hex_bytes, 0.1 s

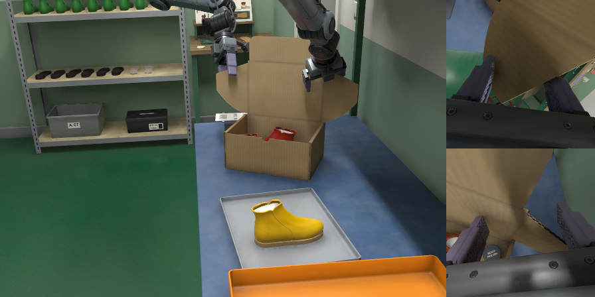R 294 403 1439, 16 69 70, 96 -28 6, 94. L 2 410 1549, 6 75 -66, 35 -64 -69, 68. Base. Camera 653, -1 39 92, 100 4 0

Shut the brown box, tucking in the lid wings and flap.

7F28017D07DB7C58AD00A7E382A82B7EC853741478800800800
